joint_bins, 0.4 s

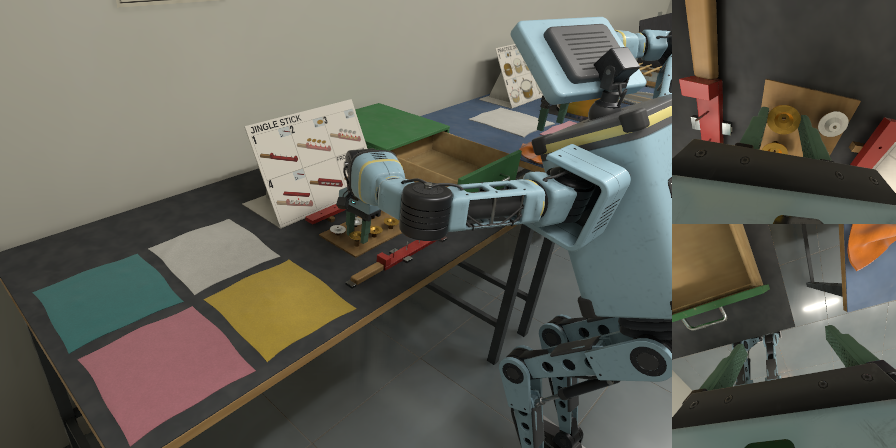R joints 14 131 35 122 128 -79 47, 394 -285 229, 0 0 -100, 0 -100 0, 110. L joints 130 73 -103 99 91 -84 -62, 491 458 41, 1 0 -100, 100 5 1, 42. Torso joints 336. Base. Camera -328 1261 749, 64 -57 -51, -65 -76 3

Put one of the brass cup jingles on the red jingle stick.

128 128 128 128 128 128 128 255 141 140 141 147 134 104 136 87 128 128 128 128
